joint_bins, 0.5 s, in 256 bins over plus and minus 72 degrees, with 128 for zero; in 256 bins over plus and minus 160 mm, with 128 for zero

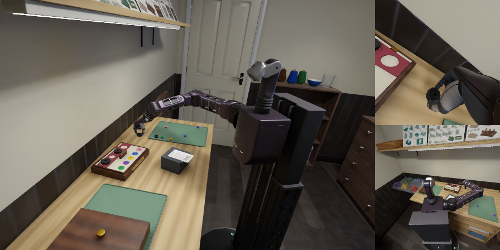R joints 89 69 -99 88 55 -62 68, 547 -430 79, 0 0 -100, 80 -60 0, 17, tips 13 19 105, 13 59 106, 5 38 55, -8 35 49, -18 34 44. Torso joints 650. Base. Camera 566 743 669, -24 -88 -41, -97 22 8

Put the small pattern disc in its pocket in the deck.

125 97 132 105 127 122 134 8 128 128 128 128 128 128 128 128 128 128 128 128 128 128 128 128 128 128 128
